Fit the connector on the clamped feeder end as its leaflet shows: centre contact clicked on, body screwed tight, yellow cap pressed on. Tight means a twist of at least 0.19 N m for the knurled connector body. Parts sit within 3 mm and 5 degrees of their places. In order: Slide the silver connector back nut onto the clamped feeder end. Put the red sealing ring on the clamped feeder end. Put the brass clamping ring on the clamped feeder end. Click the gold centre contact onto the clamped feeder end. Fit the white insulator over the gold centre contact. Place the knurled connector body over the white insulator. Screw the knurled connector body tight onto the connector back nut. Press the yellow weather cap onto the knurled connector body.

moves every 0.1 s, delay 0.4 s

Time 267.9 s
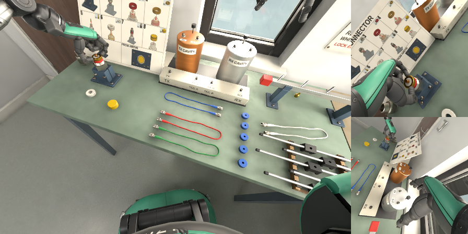C558 R573534358500600500417500556096t515488623i521606624m504606625r487607622l472604602e616516272 L429580365499600504435502424018t517477607i517432608m506456566r490458559l479459554e396543266

Ri495500500m502450457r502438457l507439486
Rm502473461r502459447l506448460
Rl504474456
Rm500498493r501499488
Rm500500495r501500498
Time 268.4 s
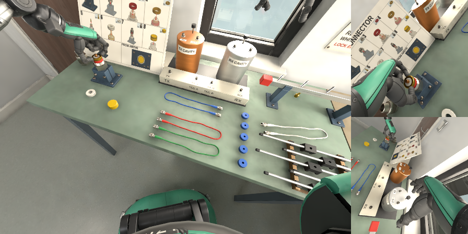C558 R573534358500600500417500556085t515488623i518605624m504570617r488581621l473591608e616516272 L429580365499600504435502424018t517477607i517432608m506456566r490458559l479459554e396543266

Rr500500498l501500498
Rr500501497l501500498
Rr500500498l500501497
Rr500500498
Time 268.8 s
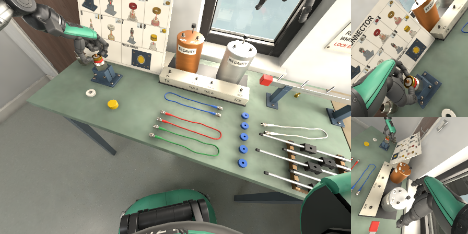C558 R573534358500600500417500557072t515488623i515605624m506543578r490540569l479538565e616516272 L429580365499600504435502424018t517477607i517432608m506456566r490458559l479459554e396543266

hold
R507505499t500504501i500490502 Lt499499500i500503499
R523517496t500510501i500484501 L500499499500499500500t500499500i500501500
R538529493t500511501i500484496 L500499499500498500500t500501500i500499500
R544534491t500511500i500488490 L500500500500498500500t500502500i500498500
